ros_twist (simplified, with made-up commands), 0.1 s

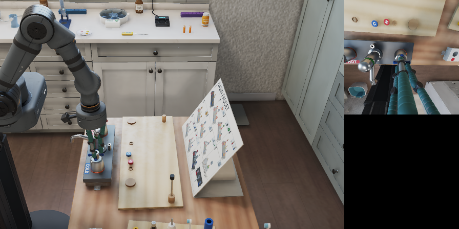R 367 -126 141, 0 0 -100, 72 -70 0, 22. Base. Camera 532 -1168 1093, 9 79 -60, 100 -8 4

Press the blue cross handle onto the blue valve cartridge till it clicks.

twist: {linear: {x: 0.000, y: 0.001, z: -0.053}, angular: {x: 0.00, y: 0.00, z: 0.00}}
gripper: {position: 0.012}
cmd_vel: {linear: {x: 0.000, y: 0.000}, angular: {z: 0.00}}
